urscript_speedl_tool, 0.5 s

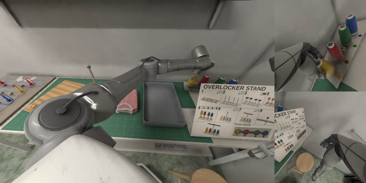R 310 226 47, 0 100 0, 99 0 -10, 104, tips 9 -10 133, 25 112 135, 7 113 135, -11 113 131. L 458 426 608, 2 100 -1, -69 1 -72, 50, tips 13 -17 134, 26 -84 136, 6 -84 135, -11 -44 67. Base. Camera 547, 0 70 71, 100 0 0

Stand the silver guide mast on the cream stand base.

speedl(in_tool([0.000, 0.000, 0.000, 0.00, 0.00, 0.00]), a=5) # right
rq_move(0) # right
set_thumb([0.000, 0.000, 0.000]) # right
set_index([0.000, 0.000, 0.000]) # right
set_middle([0.000, 0.000, 0.000]) # right
set_ring([0.000, 0.000, 0.000]) # right
speedl(in_tool([-0.006, 0.021, -0.086, 0.00, 0.00, 0.01]), a=5) # left
rq_move(132) # left
set_thumb([0.000, 0.000, 0.000]) # left
set_index([0.000, 0.000, 0.000]) # left
set_middle([0.000, 0.000, 0.000]) # left
set_ring([0.000, 0.000, 0.005]) # left
set_base([0.000, 0.000, 0.000])
